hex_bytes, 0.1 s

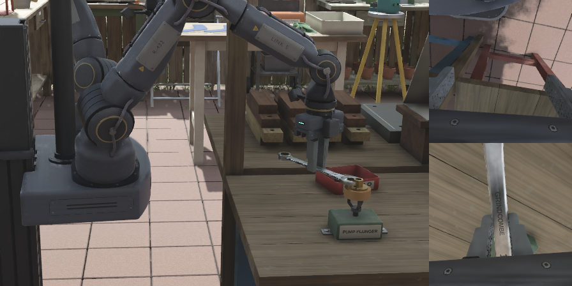R 239 503 1497, 0 100 0, 77 0 63, 19. L -149 364 1929, 0 100 0, -20 0 98, 110. Base. Camera 629, 1 29 96, 100 -2 0

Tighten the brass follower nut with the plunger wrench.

7C880D800800800800FFB800800800800800800000800800800
